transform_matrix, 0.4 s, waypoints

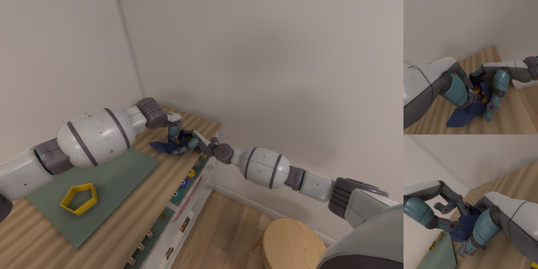R 753 -149 859, 30 94 -18, 95 -32 -6, 103, tips 21 -6 153, 30 121 154, 6 113 155. L 755 -151 899, 1 0 -100, -81 59 -1, 6, tips 22 -40 153, 24 -76 154, 9 -56 79. Base. Head -24 44. Camera 181 -33 1465, 66 -29 -69, -41 -91 0
right matrix: 0.109 0.947 0.303 0.753 0.153 -0.317 0.936 -0.149 0.982 -0.056 -0.179 0.859; gripper: 0.103; thumb: 0.021 -0.006 0.153; index: 0.030 0.121 0.154; middle: 0.006 0.113 0.155
left matrix: -0.593 -0.805 0.014 0.755 -0.805 0.593 -0.001 -0.151 -0.008 -0.012 -1.000 0.899; gripper: 0.006; thumb: 0.022 -0.040 0.153; index: 0.024 -0.076 0.154; middle: 0.009 -0.056 0.079
base: 0.000 0.000 0.000
head: -0.418 0.768

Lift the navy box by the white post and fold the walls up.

right matrix: 0.110 0.947 0.303 0.754 0.152 -0.317 0.936 -0.149 0.982 -0.056 -0.179 0.859; gripper: 0.086; thumb: 0.021 -0.002 0.154; index: 0.030 0.120 0.155; middle: 0.006 0.110 0.155
left matrix: -0.593 -0.805 0.006 0.754 -0.805 0.593 0.003 -0.151 -0.006 -0.003 -1.000 0.918; gripper: 0.007; thumb: 0.022 -0.039 0.153; index: 0.024 -0.076 0.155
head: -0.417 0.767
